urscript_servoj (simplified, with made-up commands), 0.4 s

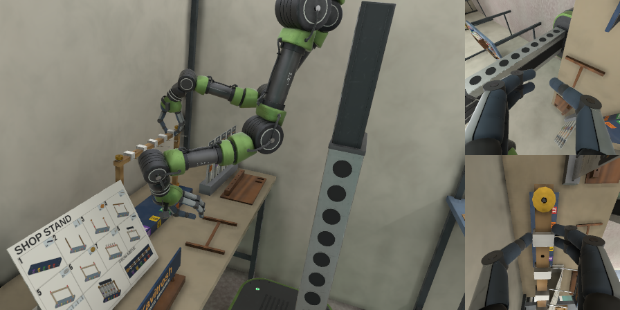R joints -27 21 82 -14 -68 -161, 601 12 323, -3 -5 -100, -99 -15 4, 28, tips 0 -22 145, 12 23 147, -12 23 146. L joints 47 6 78 19 -102 150, 279 405 216, -61 -51 -61, 74 -8 -66, 22, tips 0 20 145, 12 -19 147, -12 -19 146. Torso joints 823. Base. Camera -123 1290 794, 30 -88 -36, -93 -36 10
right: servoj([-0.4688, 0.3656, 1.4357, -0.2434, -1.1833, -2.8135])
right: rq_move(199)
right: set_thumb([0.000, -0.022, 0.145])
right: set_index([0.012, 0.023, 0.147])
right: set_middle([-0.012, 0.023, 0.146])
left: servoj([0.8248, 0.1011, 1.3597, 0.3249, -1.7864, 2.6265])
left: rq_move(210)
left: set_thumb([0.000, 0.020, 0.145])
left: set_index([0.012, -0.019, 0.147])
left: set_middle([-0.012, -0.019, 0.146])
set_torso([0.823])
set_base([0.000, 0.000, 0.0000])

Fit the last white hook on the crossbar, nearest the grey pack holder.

right: servoj([-0.4695, 0.3658, 1.4373, -0.2440, -1.1861, -2.8136])
right: rq_move(190)
right: set_thumb([0.000, -0.025, 0.145])
right: set_index([0.012, 0.026, 0.147])
right: set_middle([-0.012, 0.025, 0.146])
left: servoj([0.9478, 0.1133, 1.3595, 0.3845, -1.6674, 2.4593])
left: rq_move(211)
set_base([0.000, 0.000, -0.0001])
